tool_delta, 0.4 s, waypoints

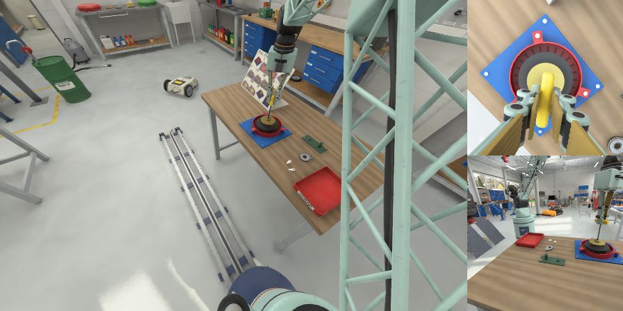R 216 482 785, 0 100 1, 95 1 -30, 15. Base. Camera 697, 0 78 62, 100 0 0

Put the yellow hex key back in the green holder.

R500500496500500500485 B500500500
